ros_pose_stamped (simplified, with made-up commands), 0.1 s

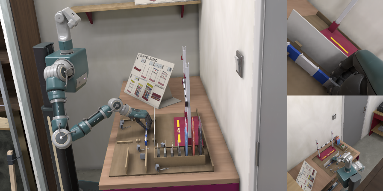R 493 -48 30, 25 13 -96, 87 41 28, 1, tips 15 40 124, 21 57 125, 4 54 125, -13 52 122, -27 53 109. Base. Camera 1059 -1730 903, -30 88 -36, 95 29 -8
pose: {position: {x: 0.4930, y: -0.0485, z: 0.0305}, orientation: {x: 0.529, y: 0.837, z: 0.122, w: 0.071}}
gripper: {position: 0.0006}
thumb: {thumb_x: 0.0154, thumb_y: 0.0399, thumb_z: 0.1244}
index: {index_x: 0.0206, index_y: 0.0567, index_z: 0.1251}
middle: {middle_x: 0.0041, middle_y: 0.0544, middle_z: 0.1251}
ring: {ring_x: -0.0132, ring_y: 0.0518, ring_z: 0.1218}
little: {little_x: -0.0272, little_y: 0.0533, little_z: 0.1094}
base: {forward: 0.0000, left: 0.0000, turn_left: 0.000}

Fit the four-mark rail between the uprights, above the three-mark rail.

pose: {position: {x: 0.4940, y: -0.0486, z: 0.0498}, orientation: {x: 0.530, y: 0.840, z: 0.102, w: 0.061}}
gripper: {position: 0.0000}
thumb: {thumb_x: 0.0166, thumb_y: 0.0602, thumb_z: 0.1163}
index: {index_x: 0.0202, index_y: 0.0472, index_z: 0.1215}
middle: {middle_x: 0.0043, middle_y: 0.0497, middle_z: 0.1230}
ring: {ring_x: -0.0117, ring_y: 0.0480, ring_z: 0.1203}
little: {little_x: -0.0272, little_y: 0.0539, little_z: 0.1094}
base: {forward: 0.0001, left: 0.0001, turn_left: 0.000}
